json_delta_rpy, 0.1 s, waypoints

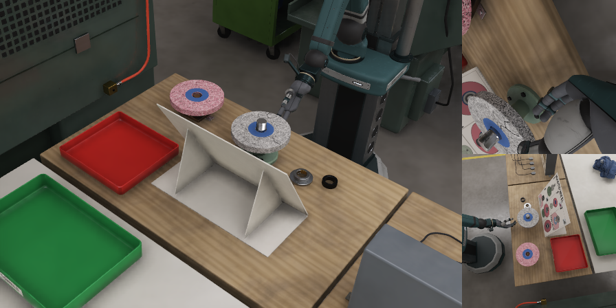R 608 48 93, 96 22 15, 18 -14 -97, 42, tips 15 18 124, 21 76 125, 4 75 125. Base. Camera 1904 761 1180, -62 -43 -65, -59 80 4

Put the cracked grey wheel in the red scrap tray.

{"arm": {"position": {"x": 0.5, "y": -5.4, "z": -1.3}, "rotation": {"roll": 2.0, "pitch": -0.4, "yaw": -1.5}, "grip": 0.45, "thumb": {"thumb_x": 0.0, "thumb_y": -0.6, "thumb_z": -0.1}, "index": {"index_x": 0.0, "index_y": 0.1, "index_z": 0.0}}, "base": {"forward": 0.2, "left": 0.0, "turn_left": 0.0}}
